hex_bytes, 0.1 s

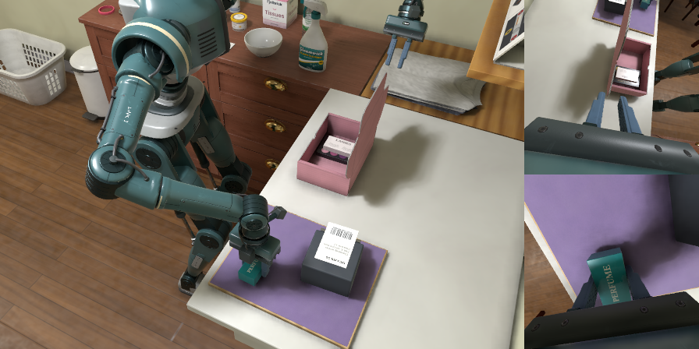R -30 994 630, -1 100 0, 86 0 -50, 45. L 367 773 1161, -27 80 -53, -89 0 45, 24. Base. Camera 1027, -1 73 69, 100 1 0

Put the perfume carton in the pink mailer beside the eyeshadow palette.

80C7FF6F18028007F0A12800800800800800800C89800800800
